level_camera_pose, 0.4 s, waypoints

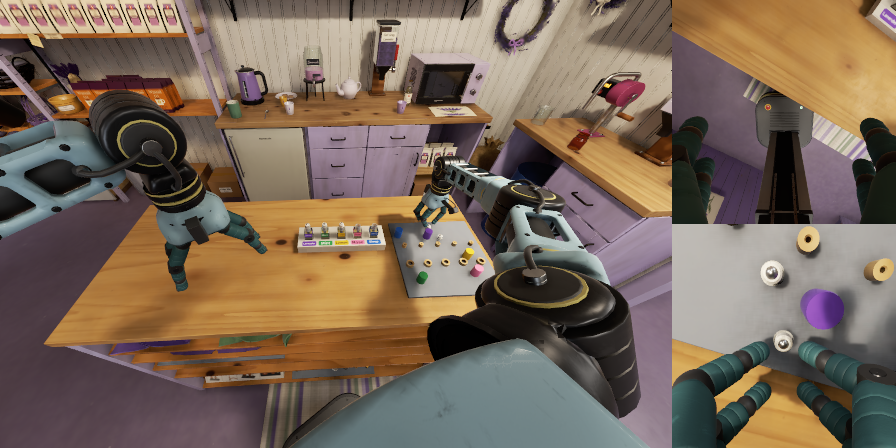R 337 591 580, 0 100 0, -93 0 -38, 21, tips 19 -19 131, 19 19 131, -19 18 131, -19 -19 131. L -200 323 224, 0 100 0, 84 0 54, 112, tips 19 66 131, 19 -66 131, -19 -66 131, -19 66 131. Head -33 47. Camera 636, 0 73 68, 100 0 0
R584648395500600500407500462021t500500500i500500500m500500500r500500500 L450581306500600500584500554112t500500500i500500500m500500500r500500500 E500500

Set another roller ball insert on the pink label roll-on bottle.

R584651395500600500408500462010t500507500i500496500m500494500r500506500 E504501
